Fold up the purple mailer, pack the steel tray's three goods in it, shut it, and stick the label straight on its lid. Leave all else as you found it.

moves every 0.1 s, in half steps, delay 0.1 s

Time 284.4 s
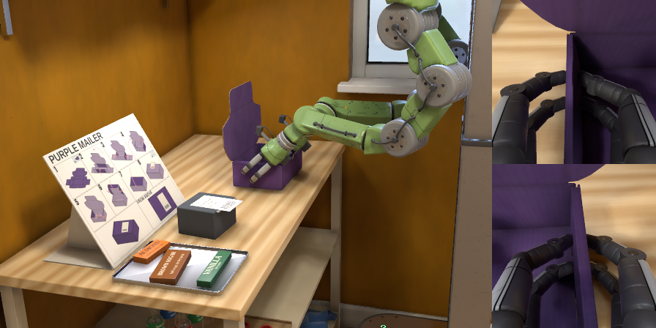C517 R517650747435569531540497592004t519494644i518514644m482514644r482493641e634603723 L496646695432570523536504593007t518509644i518486642m482487642r482514643e595601629

L506534498i500510496m500510496r500493497
L506546498t500489495i500509497m500510497r500495499
L505552496t499491496r500493497
L505552496t499493497i500509497m500509497r500496498
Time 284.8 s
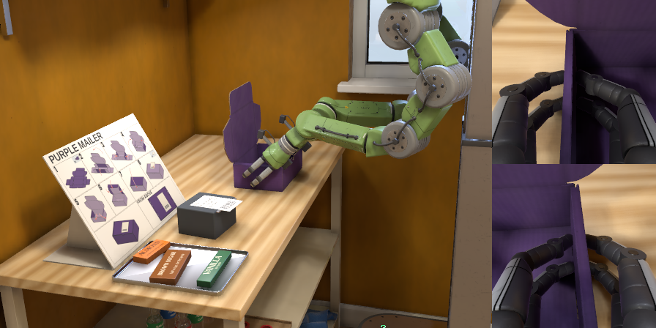C517 R517650747435569532540496591004t519494644i518514644m482515644r482493641e634603723 L497649695431569522534504594004t519506642i518485642m482486643r482509641e595602629

Lt500495497r500498499
Lt500495498i500509497
Lr500500501
L503536495
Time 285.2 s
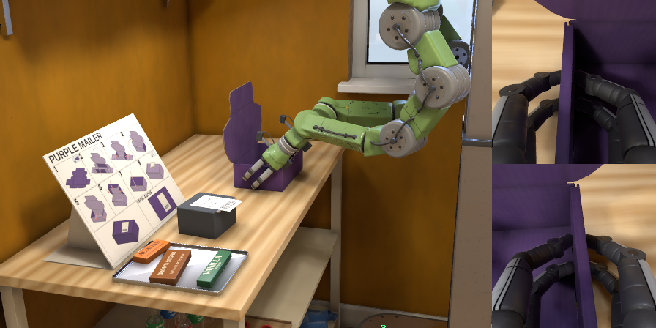C517 R517650747435569532541496591004t519494644i518514644m482515644r482493641e634603723 L497650695433571521534504594005t519505642i518484643m482485643r482508640e594601630

L501522496t499496498i500509497
R498506501 L501508496
R497500503 L499502496
R493496504 L494498500t500489497i500513496m500514495r500494498
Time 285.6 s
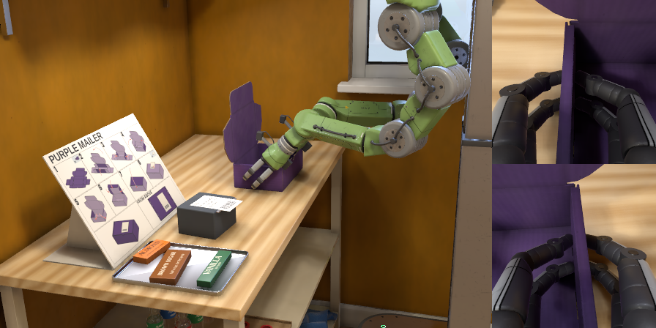C517 R517650747435569532541496591004t519494644i518514644m482514644r482493641e634603723 L497650695433572521534504594005t518506643i518485643m482486643r482508641e595601630

R484494509 L487496504
R478494510 L481498505t500488496
R485496506 L487498504i500513495
hold
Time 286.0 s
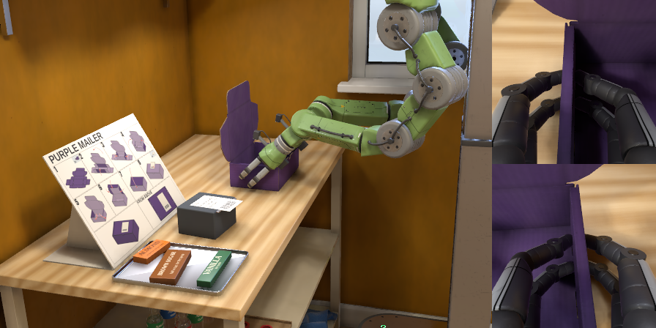C517 R514649748435569531540496592004t519494645i518514644m482515644r482493641e632603723 L494649696432570521534504594004t519506644i518485644m482486644r482508642e593602631

Lt500489494i500514494m500514494
L501500498
Rt500513493i500488495m500485494r500502500 B500501500
B500508499
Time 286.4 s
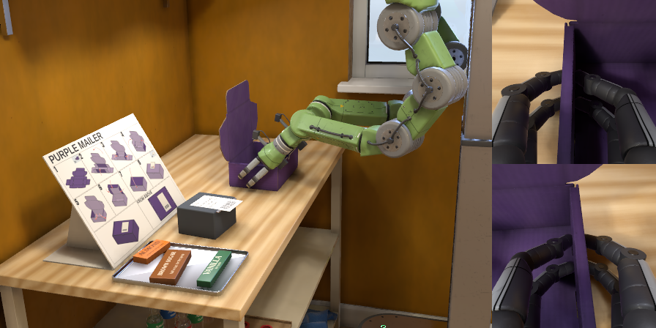C517 R513649748435569531540496592004t519494644i518514644m482515644r482493641e631603723 L494649696432570522534504594004t519506644i518485644m482487644r482508642e593602631

B500521497
B500535495
B501546494
B501553493
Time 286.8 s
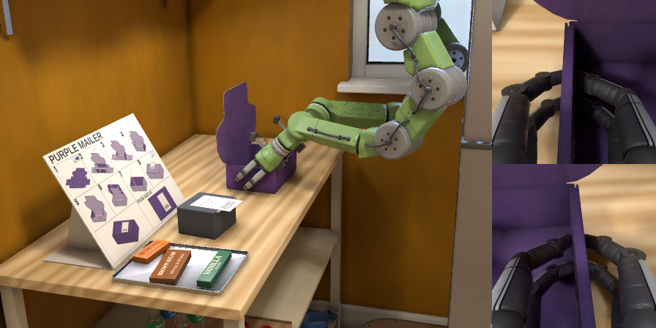C517 R511649741435569532541497591004t519494645i518514644m482514644r482493642e629603715 L491649689432570522535505594004t519506644i518485644m482487644r482508642e590602624

B501553493
B500549493
R504502507 B500540494
B500528496
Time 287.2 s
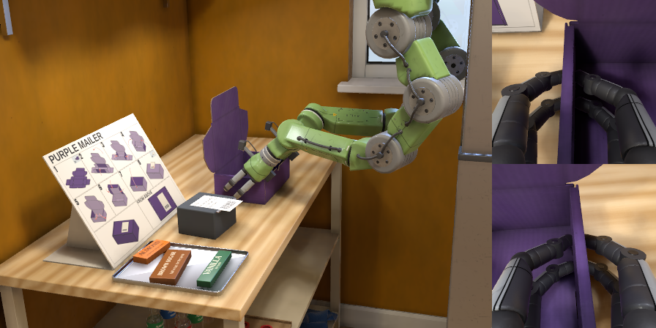C517 R504649720436569534543496590004t518494645i518514644m482514644r482493642e622603694 L483649669433570524537503593004t519506644i518485644m482487644r482508642e581602604

B500513498
hold
hold
R503504503500500500500t500508496i500493498m500491497r500502499 L503502503500500500500t500492497i500508497m500508497r500497499 B500500500
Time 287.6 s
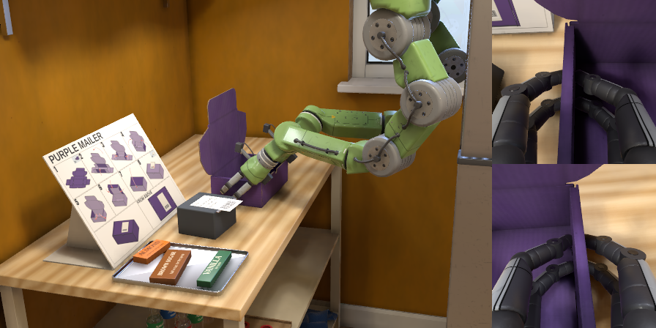C517 R503649717436569534544497590004t518493645i518514644m482514644r482493642e620603687 L481649666433570524537504593004t519506644i518485644m482486644r482508642e578602597

R499504496t500501500i500499500m500498500r500501500 Lt500499500i500501500m500501500r500499500
R498498494t500499500i500501500m500501500r500499500 L500498494t500501500i500499500m500499500r500501500
R501488496t500498500i500501499m500501500r500498500 L500488494t500501500i500499500m500499500r500502500
R501462498t500498499i500502499m500502499r500497500 L499462498t500502500i500499500m500499500r500502500
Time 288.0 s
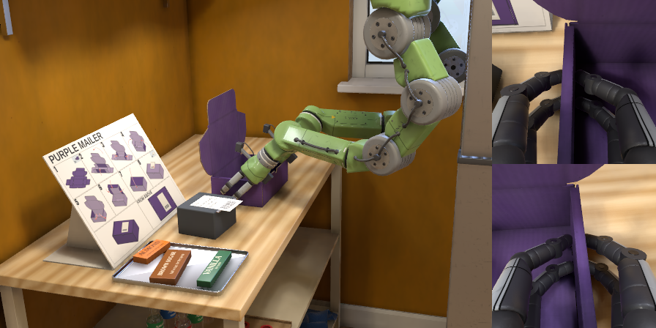C517 R503649717436569534543496590008t518492645i518515644m482516645r482492642e619603687 L481649666434571523537504593007t519507645i518484645m482485645r482509642e578601597

R502438501t500498500i500502500m500502500r500497500 L501434502t500502500i500498500m500498500r500503500
R502416501t500489501i500508501m500507501r500491502 L502416501t500512500i500492501m500491501r500509502
R503408503496504499500t500488501i500509502m500508501r500490503 L501410496501496498500t500519501i500485501m500484501r500518503
R510420514478522496500t500491501i500507502m500506501r500491503 L492434463509474481500t500522501i500480501m500480501r500523503
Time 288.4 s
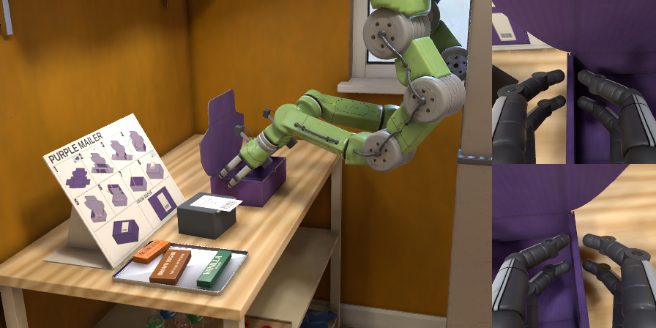C517 R503633717437570533544497590024t518482646i518522645m482521645r482484644e619600687 L481632665433571524536503593027t519519646i518476645m482477645r482518644e578598597

R516436529458542489500t500496501i500502502m500502501r500494503 L482464428517452462500t500521501i500479501m500479501r500524502
R521440540442556485500i500499501m500499501r500496502 L474476406522436450500t500516501i500482501m500483501r500519502
R525438547435562483500t500499500 L471476394524428444500t500510500i500490500m500491500r500510500
R526434549433566483500t500499500 L469478386524424444500i500497500m500498500r500504500
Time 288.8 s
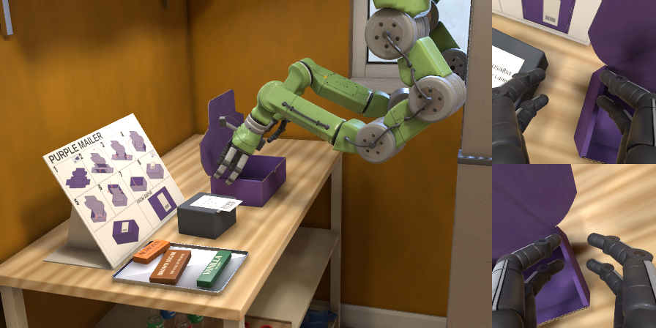C517 R508620725455586523574522563030t518478647i518524646m482523646r482478646e606593690 L477626646452587512492482598071t519542647i518454647m482455647r482542647e571593601

R523434547433568481500 L468482384521424447500i500502500m500501500
R505436542434566479500 L467490380515428456500t500501500
R480438534435566476500 L463496382509432466500
R450448520445560472500 L463502390504442476500
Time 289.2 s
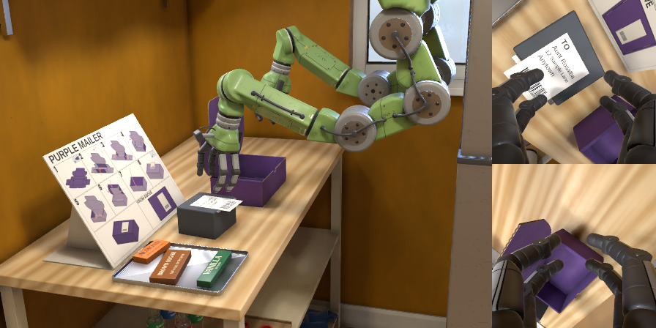C517 R509607733474596495596526506030t518477646i518523646m482523646r482478646e587579703 L471624621478597506438481576071t519543646i518456647m482456647r482543646e556586601

R428456509453554472500 L466506399501450481500
R426462504460546474500 L466508397499450482500
R440468502467538478500 L463508390499446482500
R461478502478526487500 L462512384500446484500
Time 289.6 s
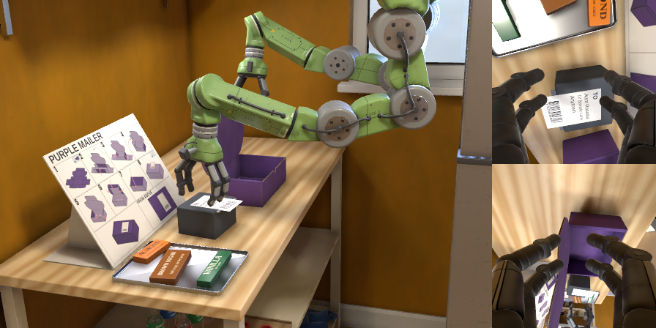C517 R494599734488595471595502468030t518477646i518523646m482523646r482478646e566563716 L463626598491600501412491547071t519544646i518456647m482456647r482543646e544582596

R485490500491512496500 L459516383498450484500
L460528386499462488500
L461544395498478494500
L465550412499488498500
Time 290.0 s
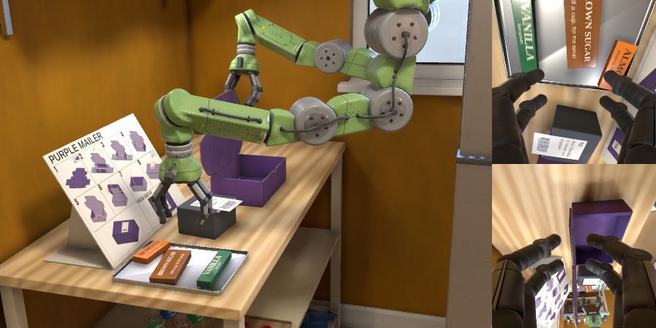C517 R492598734489594467593498463030t518477646i518523646m482523646r482478646e564561717 L455631577501600501402500521071t519544646i518456647m482456647r482543646e533579589

R502500501500500500500 L472544435
L483528461
L494512485
hold
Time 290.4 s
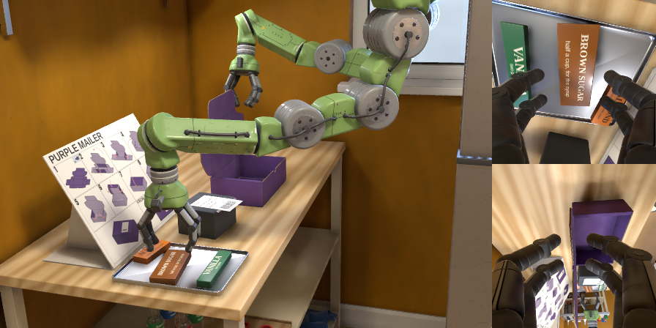C517 R492598733489594468593498462030t518477646i518523646m482523646r482478646e564561717 L450640564502600501402501517071t519544646i518456647m482456647r482543646e525578582

R504498501
hold
hold
hold
R504500501
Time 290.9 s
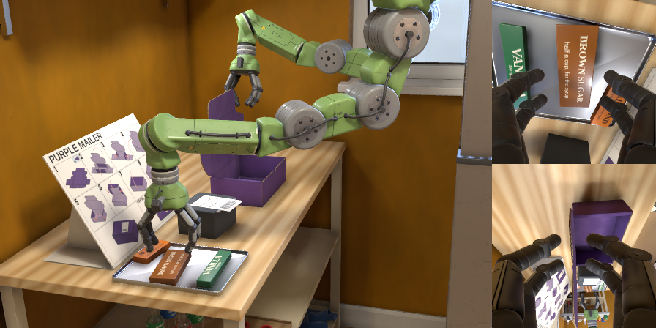C517 R492598734489594468593498463030t518477646i518523646m482523646r482478646e564561717 L450640564501600500402501518071t519544646i518456647m482456647r482543646e525579582

hold
hold
hold
L501514496499500502500
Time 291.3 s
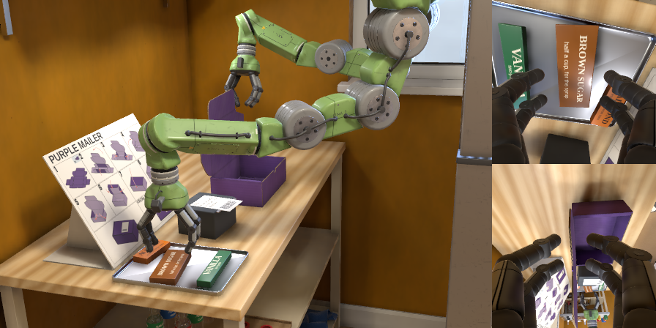C517 R492598734489594468593498463030t518477646i518523646m482523646r482478646e564561717 L450640564501600500402501518071t519544646i518456647m482456647r482543646e525579582

L497532490
L498542492
L499542496
L502536499
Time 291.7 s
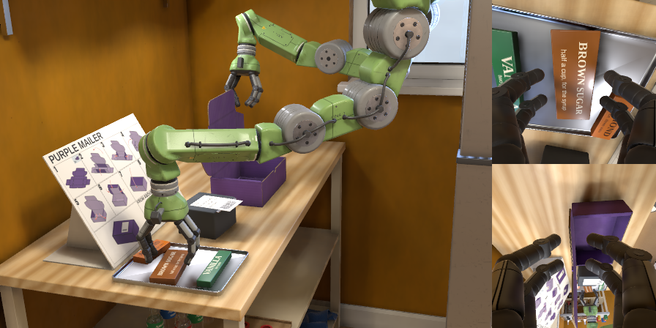C517 R492598734489594468593498463030t518477646i518523646m482523646r482478646e564561717 L449647563500600500402500518071t519544646i518456647m482456647r482543646e524581582

L504526501
L504512501
hold
hold
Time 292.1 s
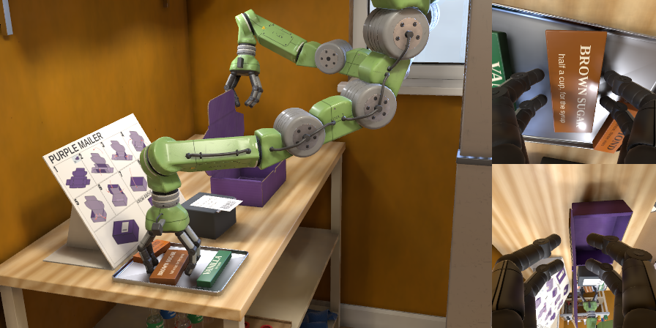C517 R492598734489594468593498463030t518477646i518523646m482523646r482478646e564561717 L449652563500600500402500518071t519544646i518456647m482456647r482543646e524583581

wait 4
L504496501
Re503476497 Le498502501
hold
L502498499
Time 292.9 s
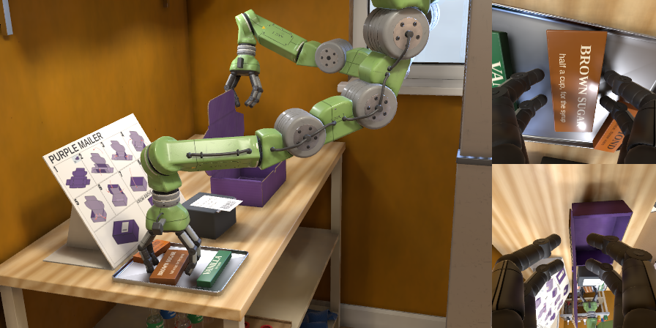C517 R492598734489594468593498463030t518477646i518523646m482523646r482478646e564559717 L449652563500600500402500518071t519544646i518456647m482456647r482543646e525583582

Lt500494500i500506500m500506500r500495500
Lt500489500i500511500m500511500
Lt500495500i500505500m500505500r500495500
Lt500495500i500505500m500505500r500495500
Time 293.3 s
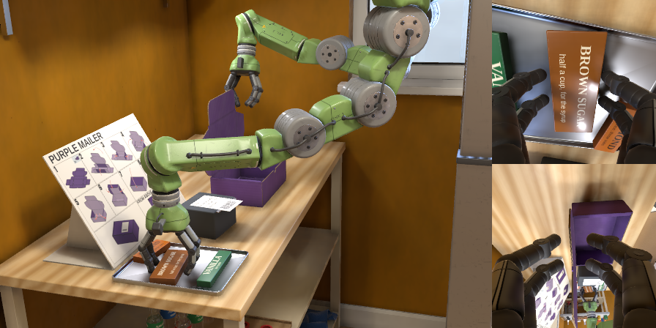C517 R492598734489594468593498463030t518477646i518523646m482523646r482478646e565558717 L449652563500600500402500518057t519536647i518463647m482463647r482539646e525583582

Lt500501500i500501500m500501500r500495500
Lt500499500r500499500
Lt500495499i500508499m500507499r500494499
Lt500490498i500514497m500514497r500487498
Lt500487497i500518496m500518496r500483496
Lt500488498r500484497
L502480501
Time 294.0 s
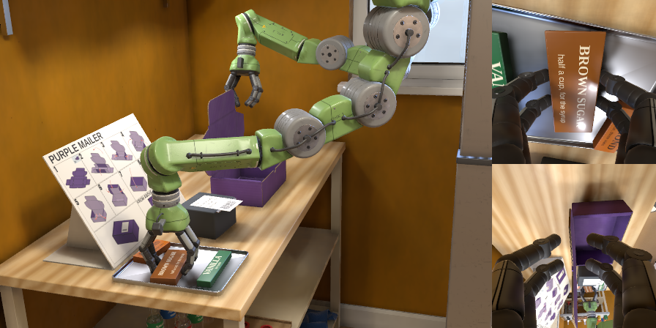C517 R492598734489594468593498463030t518477646i518523646m482523646r482478646e565558717 L449652563500600500402500518053t519534646i518466646m482466646r482535646e525583582

L502450501
L509424518
L525410545500502500500
L536412571500506500500
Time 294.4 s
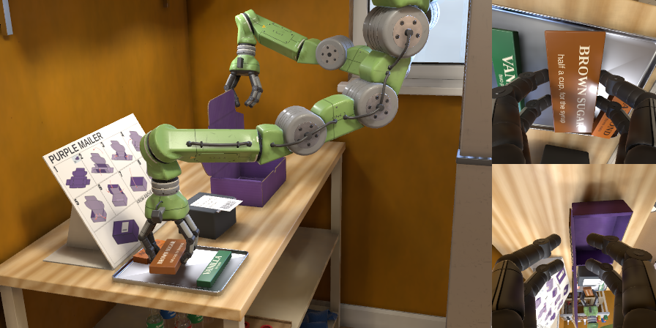C517 R492598733489594468593498463030t518477646i518523646m482523646r482478646e565558717 L450643564499600500402499518053t519534646i518466646m482466646r482535646e526581582

L544428592499508498500
L550452605501508498500
L554474612501508498500
L556488613501508498500
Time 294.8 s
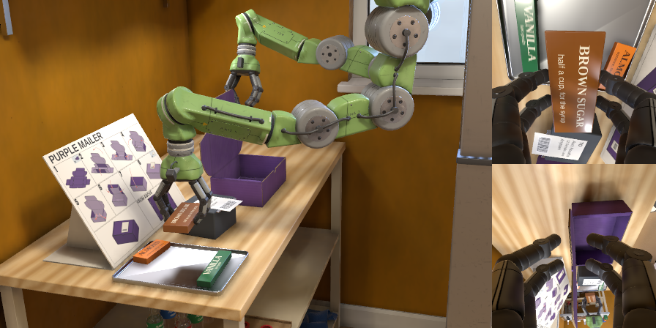C517 R492598734489594468593498463030t518477646i518523646m482523646r482478646e565558717 L458628582498600499403498523053t519534646i518466646m482466646r482535646e535581591

L556494613501508498500
L556494613501508498500
L555496616501508498500
L555496616501508498500
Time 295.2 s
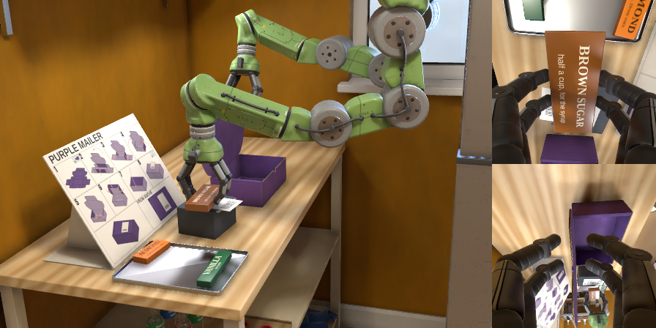C517 R492598734489594468593498463030t518477646i518523646m482523646r482478646e565558717 L469626606498600499404499528053t519534646i518466646m482466646r482535646e545583599

L556496613501508498500
L554496614501506498500
L552498614501506498500
L549500617502506499500
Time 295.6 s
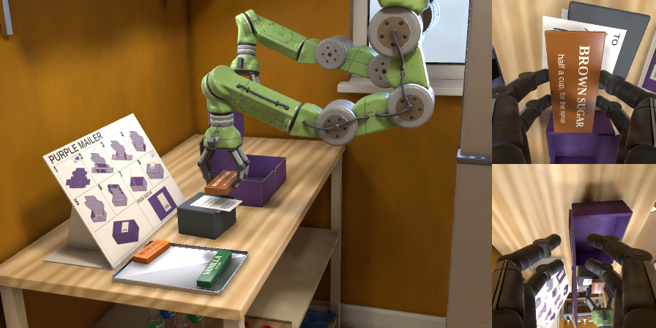C517 R492598734489594468593498463030t518477646i518523646m482523646r482478646e564558717 L482626634499600499406500534053t519534646i518466646m482466646r482535646e551584608

L544502616
L541504617502502499500
L539504618502502499500
L539504618502502499500
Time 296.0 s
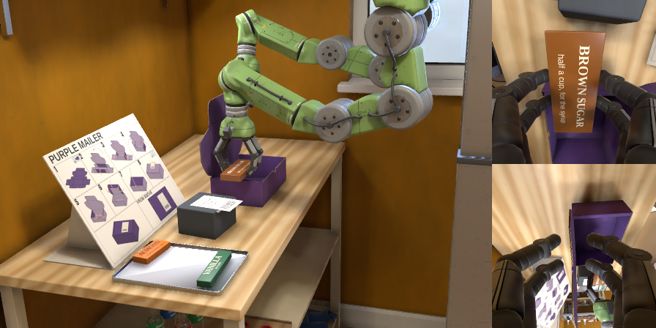C517 R492598734489594468593498463030t518477646i518523646m482523646r482478646e565558717 L490627660499600499407500536053t519534646i518466646m482466646r482535646e551585618

L539502620502502499500
L535502604
L526500580
L518500549
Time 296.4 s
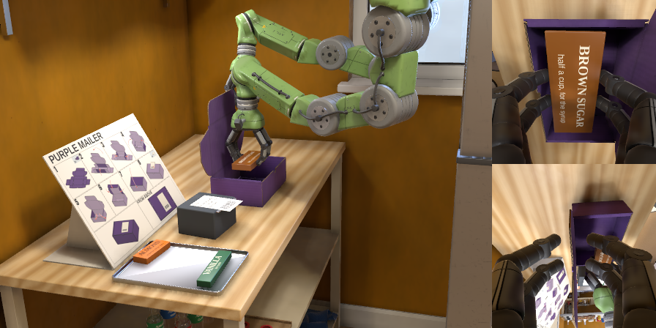C517 R492598734489594468593498463030t518477646i518523646m482523646r482478646e565558717 L497628684500600498407500537053t519534646i518466646m482466646r482535646e548584630

L510498520
hold
hold
hold
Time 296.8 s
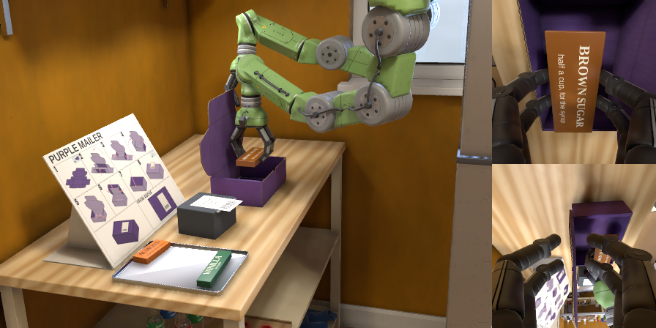C517 R492598734489594467593498463030t518477646i518523646m482523646r482478646e565558717 L499628688500600499407500537053t519534646i518466646m482466646r482535646e548584632

hold
hold
L501500496
hold
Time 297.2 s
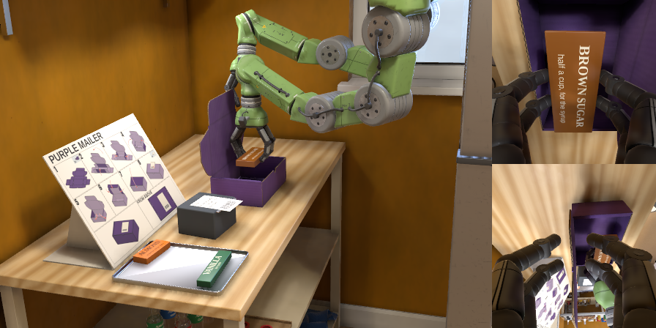C517 R492598734489594467593498463030t518477646i518523646m482523646r482478646e565558717 L499628688500600500407500537053t519534646i518466646m482466646r482535646e548584632

hold
hold
L500518500
L500542500
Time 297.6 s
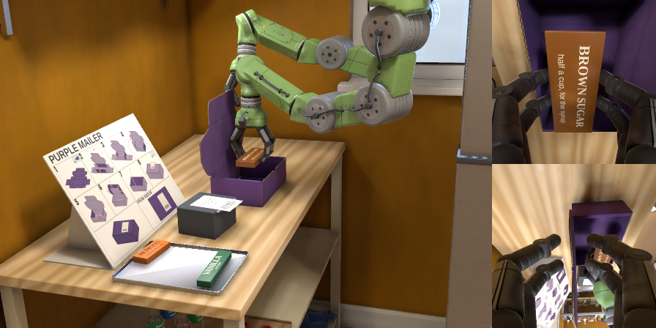C517 R492598734489594467593498463030t518477646i518523646m482523646r482478646e565558717 L498630688500600500407500537053t519534646i518466646m482466646r482535646e548585632

L498558501
L499564502501498502500
L498568501
L500566500502498501500
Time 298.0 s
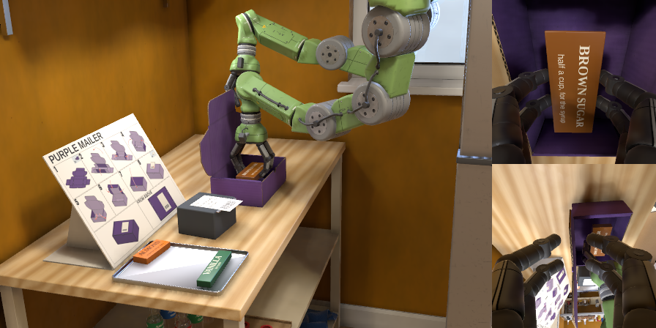C517 R492598734489594467593498463030t518477646i518523646m482523646r482478646e565558717 L498644689500600499407500536053t519534646i518466646m482466646r482535646e549590631

L502550499
L501530498
L501512498
hold
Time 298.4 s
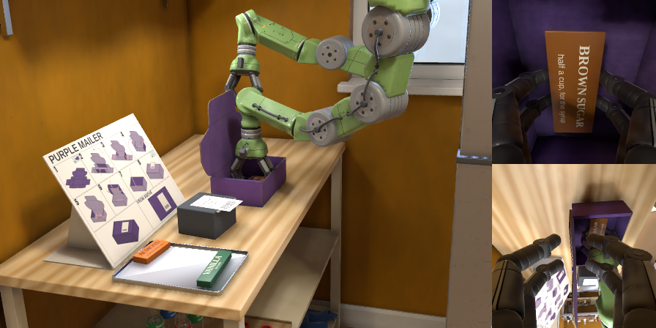C517 R492598734489594467593498463030t518477646i518523646m482523646r482478646e565558717 L498652689499600500407500536053t519534646i518466646m482466646r482535646e549593631

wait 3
Lt500494499i500508499m500508499r500492499
L501500498t500499500i500501500m500501500r500499500
Lt500501500i500499500m500499500r500501500
L501498498t500502500i500499500m500499500r500502500
L501496498t500502500i500498500m500498500r500502500
L499488498t500503500i500497500m500497500r500502500
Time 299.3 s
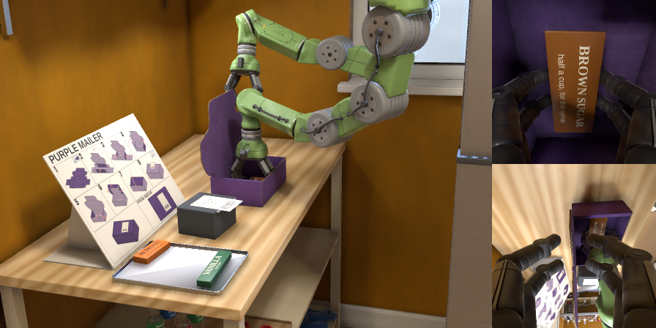C517 R492598734489594467593498463030t518477646i518523646m482523646r482478646e565558717 L498652689499600500407499536057t519537647i518464646m482464646r482537646e549593631

L501460498t500505500i500495500m500495500r500505500
L503428495t500504500r500504500
L499402480
L492394455
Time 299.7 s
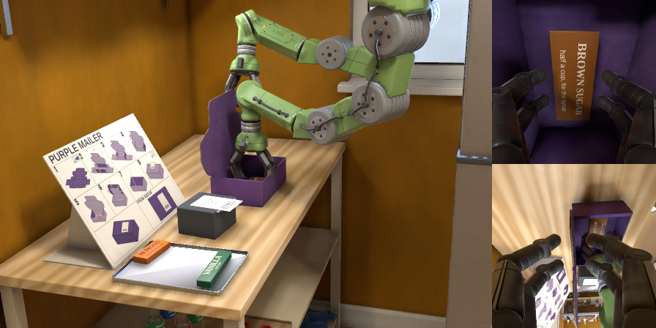C517 R492598734489594467593498463030t518477646i518523646m482523646r482478646e565558717 L498641689499600500407499536066t519541647i518459646m482460646r482541646e549590630

L480426414
L469466380
L465488364
L464492361
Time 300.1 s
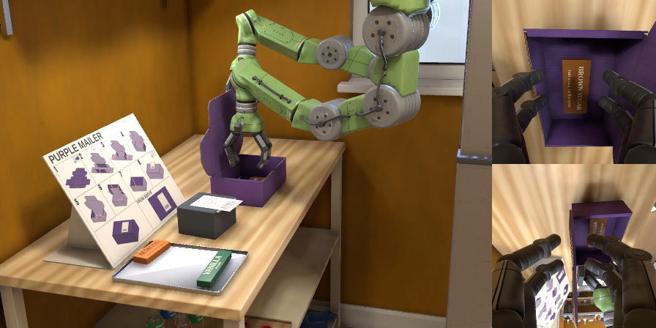C517 R493598734489594467593498463030t518477646i518523646m482523646r482478646e565558717 L494629673499600501407498536067t519541647i518459646m482459646r482541646e550587622

L464494363
L467496364
L472496362498498499500
L478498359
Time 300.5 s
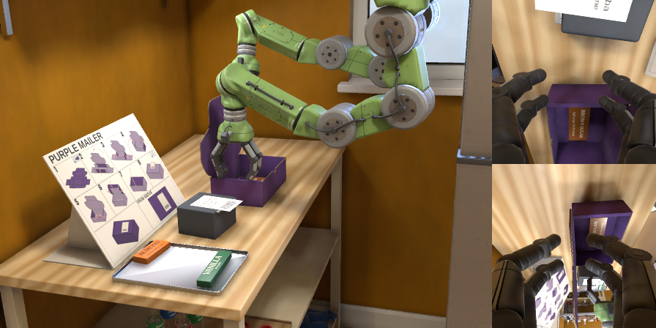C517 R492598734489594467593498463030t518477646i518523646m482523646r482478646e565558717 L485627640499600501407499535067t519541647i518459646m482459646r482541646e553587606

L480500358496496499500
L480502358
L482502358498498501500
L482502360498496501500
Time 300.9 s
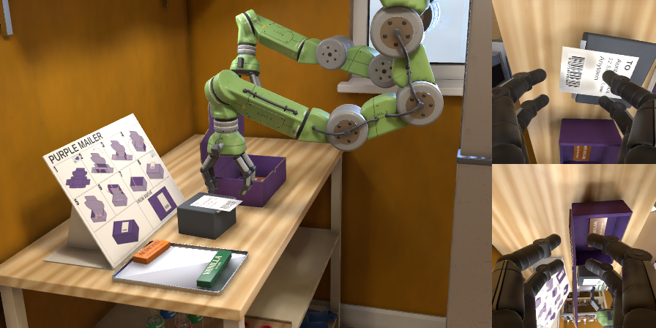C517 R492598734489594467593498463030t518477646i518523646m482523646r482478646e565558717 L481627609500600500406500533067t519541647i518459646m482459646r482541646e555586598

L482502360
L483506362498498501500
L484528365498496501500
L485548378
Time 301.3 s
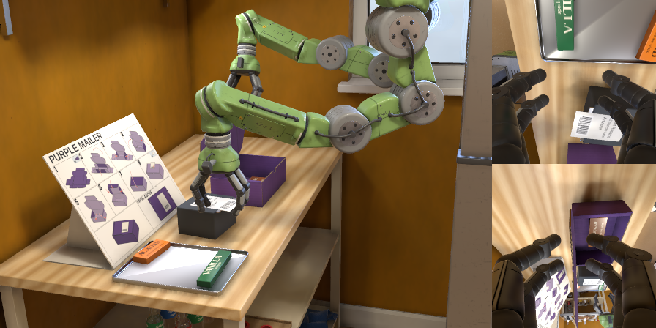C517 R492598734489594467593498463030t518477646i518523646m482523646r482478646e564558717 L477628583500600501405499532067t519541647i518459646m482459646r482541646e552585592

L489554406498498501500
L493548438
L500528469
L502508491
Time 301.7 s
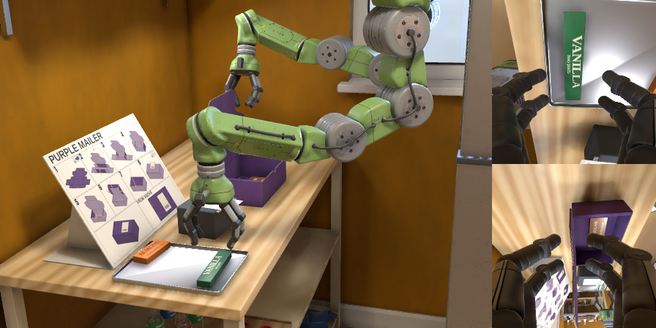C517 R492598734489594468593498463030t518477646i518523646m482523646r482478646e565558717 L475639562500600501405500530067t519541647i518459646m482459646r482541646e547588585

hold
hold
hold
hold
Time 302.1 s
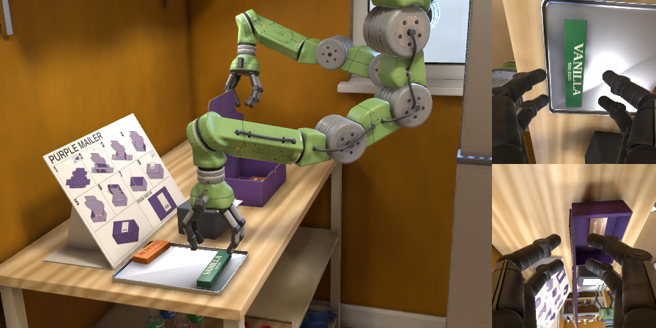C517 R492598734489594468593498463030t518477646i518523646m482523646r482478646e565558717 L475639562500600500405500530067t519541647i518459646m482459646r482541646e548589585

L500516494t500494500i500506500m500506500r500494500
L499534488t500489500i500511500m500511500r500489500
L499544490t500497500i500505500m500505500r500495500
L503544495t500499500m500501500
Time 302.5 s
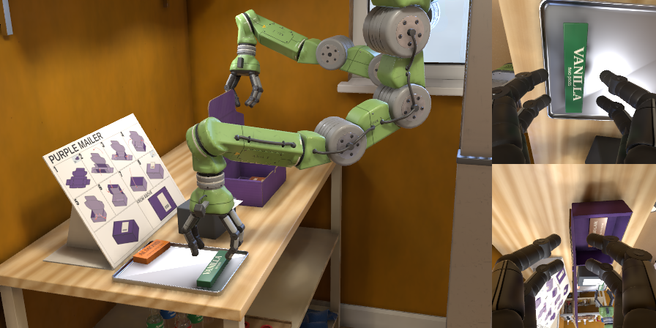C517 R492598734489594468593498463030t518477646i518523646m482523646r482478646e564558717 L474643560500600500405500530056t519536647i518463646m482464646r482537646e547590584

L502536499t500497500i500503500m500503500r500497500
L502526499t500495499i500506499m500506499r500494499
L502512501t500498500i500502500m500502500r500498500
L502502501t500498500i500503500m500503500r500498500
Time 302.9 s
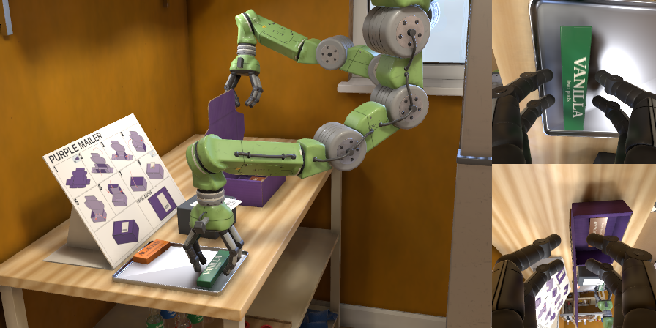C517 R492598734489594468593498463030t518477646i518523646m482523646r482478646e565558717 L474652560500600500405500530046t519531646i518469646m482469646r482531646e547593584

Lt500493499i500508499m500508499r500492499
Lt500498500i500503500m500503500r500497500
L502498499500498500500t500501501i500498501m500498501r500501501
Lr500504501
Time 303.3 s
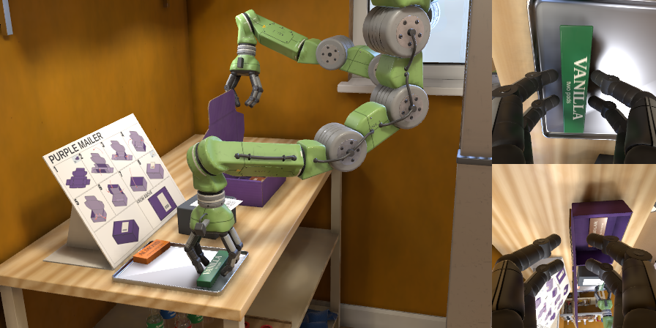C517 R492598734489594468593498463030t518477646i518523646m482523646r482478646e565558717 L474652560500600500405500530037t519527646i518474646m482474646r482526646e548593584

Lt500496500i500504500m500504500r500496500
Lt500494500i500505500m500505500r500495500
Lt500494500i500505500m500505500
Lt500495500i500505500m500505500r500496500
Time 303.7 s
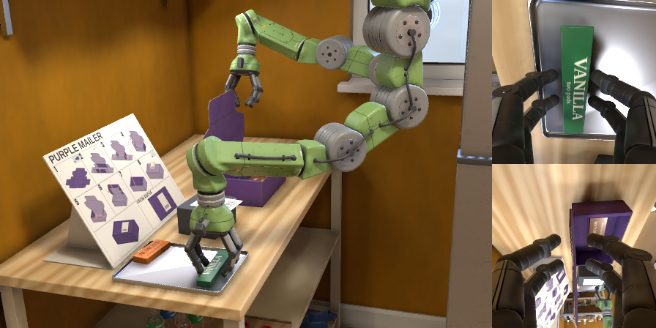C517 R492598734489594468593498463030t518477646i518523646m482523646r482478646e564558717 L474652560500600500404500529034t519525647i518475647m482475647r482525646e547593584

Lt500496500i500505500m500505500r500495500
Lt500496499i500505499m500505499r500495499
Lt500492497i500511496m500511496r500490497
Lt500488495i500517493m500517493r500484494
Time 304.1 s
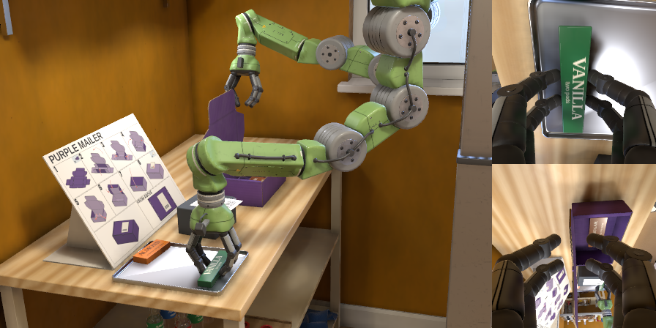C517 R492598734489594468593498463030t518477646i518523646m482523646r482478646e565558717 L474652560500600500404500529029t519522647i518477647m482477647r482522647e547593584

L502482501i500516494m500516494
L502452501m500515495
L504426515i500515495
L509408541500502500500
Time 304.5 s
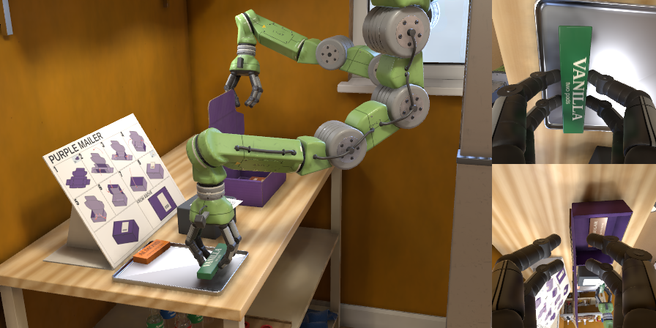C517 R492598734489594468593498463030t518477646i518523646m482523646r482478646e564558717 L474643561499600500404499529027t519521646i518479646m482479646r482522646e548590585

L513412571
L515428593499502498500
L518452609499502498500
Re498502501 L520474617502504499500e520486534
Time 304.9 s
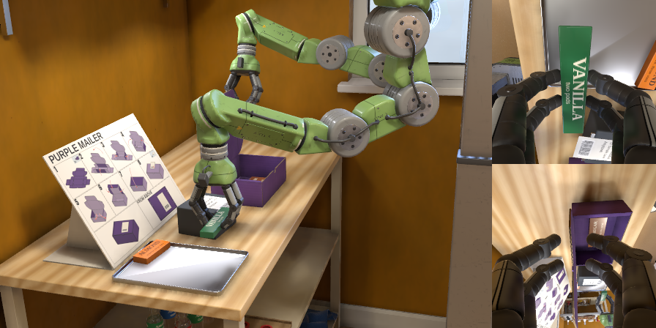C517 R492598734489594468593498463030t518477646i518523646m482523646r482478646e564558717 L476629576499600499405499530027t519521646i518479646m482479646r482522646e550586589

L521490621
L521496621501502498500
L521498621501502498500
L519496621502502499500
